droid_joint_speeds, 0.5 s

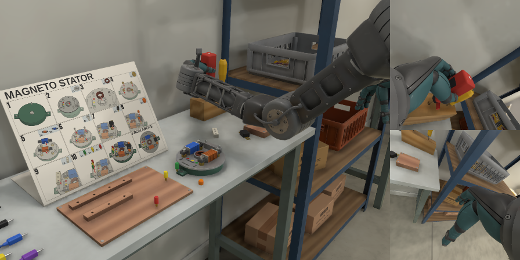R joints 77 31 -103 131 33 -91 103, 384 -29 108, 0 0 -100, 100 1 0, 96, tips 15 -12 123, 21 106 124, 4 106 125, -13 107 122. L joints 36 13 25 59 71 -52 12, 746 386 188, 50 -86 -13, -86 -51 4, 35, tips 3 -22 123, 23 -71 126, 5 -73 126, -12 -74 122. Torso joints 406. Base. Camera -503 779 529, 88 -25 -41, -27 -96 1

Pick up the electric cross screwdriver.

[0.00, 0.00, 0.00, 0.00, 0.00, 0.00, 0.00, 0.00, 0.000, 0.000, 0.000, 0.000, 0.000, 0.000, 0.000, 0.000, 0.000, 0.000, 0.000, 0.000, 0.00, 0.00, -0.01, 0.04, -0.02, -0.01, 0.05, 0.80, 0.000, 0.000, 0.000, 0.000, 0.000, 0.000, 0.000, -0.002, 0.002, 0.000, -0.003, 0.001, 0.000, 0.000, 0.000, 0.000]
